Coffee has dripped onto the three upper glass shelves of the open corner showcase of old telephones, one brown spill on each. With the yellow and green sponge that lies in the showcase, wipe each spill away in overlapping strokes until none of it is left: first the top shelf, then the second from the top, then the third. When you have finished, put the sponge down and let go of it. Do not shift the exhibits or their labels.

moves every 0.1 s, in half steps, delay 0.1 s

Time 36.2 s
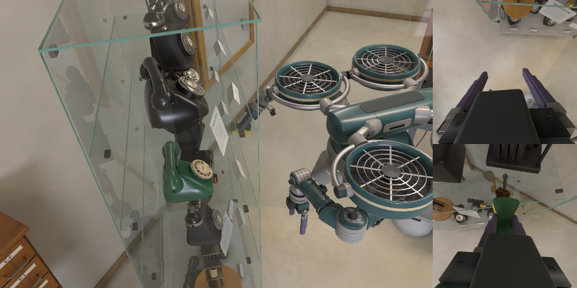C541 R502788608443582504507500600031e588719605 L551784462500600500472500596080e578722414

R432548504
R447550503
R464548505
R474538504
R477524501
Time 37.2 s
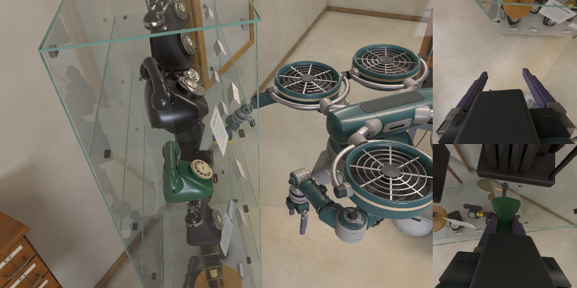C541 R479803609443582504507500600031e563733593 L551784463500600500472500596080e578722414

R511502485
R534504487
R543504489
R540504492
R510504494
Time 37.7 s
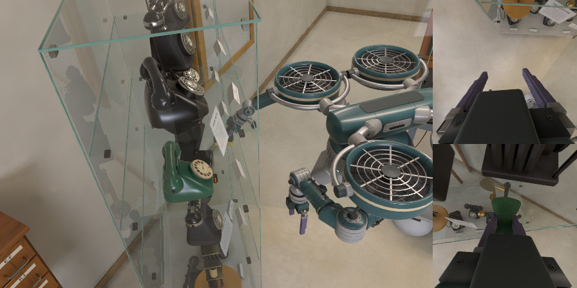C541 R482803606442582504507500600031e566730596 L551784463500600500472500596080e578722414

R480504496
R459504496
R452502494
R467502486
R489502481
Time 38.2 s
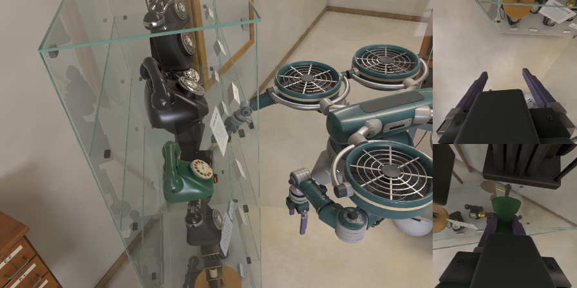C541 R477803605443582504507500600031e562733592 L551784463500600500473500596080e578722414

R518502484
R543502489
R556504494
R553500494
R543476492
